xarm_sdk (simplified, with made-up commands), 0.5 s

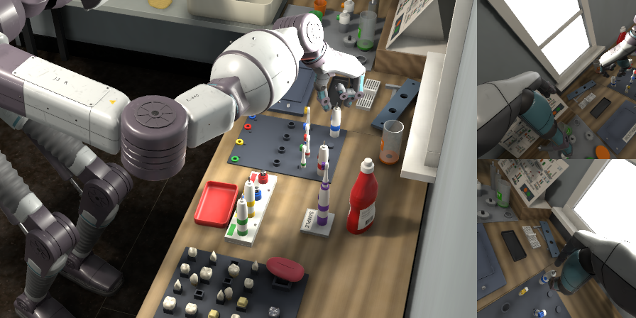R 660 380 102, -1 -1 -100, 66 75 -1, 16, tips 21 33 153, 23 84 155, 9 55 93. L 513 653 318, 0 0 -100, -100 0 0, 119, tips 21 13 152, 30 -130 154, 6 -130 154. Camera 1278 -934 1269, -41 60 -68, 83 55 -2
right.set_servo_cartesian([660.1, 379.7, 101.8, -179.3, 0.1, 138.8])
right.set_gripper_position(114)
right.move_thumb(21.3, 32.7, 153.0)
right.move_index(22.8, 83.5, 154.8)
right.move_middle(8.9, 54.5, 92.8)
left.set_servo_cartesian([513.3, 652.5, 317.6, 180.0, 0.0, -90.0])
left.set_gripper_position(850)
left.move_thumb(21.4, 13.5, 151.9)
left.move_index(29.9, -129.6, 153.6)
left.move_middle(5.7, -130.1, 154.5)

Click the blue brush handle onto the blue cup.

right.set_servo_cartesian([659.7, 378.6, 95.8, -179.4, 0.1, 138.8])
right.set_gripper_position(110)
right.move_thumb(21.3, 32.4, 153.3)
right.move_middle(8.9, 54.7, 92.9)
left.set_servo_cartesian([513.1, 652.6, 317.7, 180.0, 0.0, -90.0])
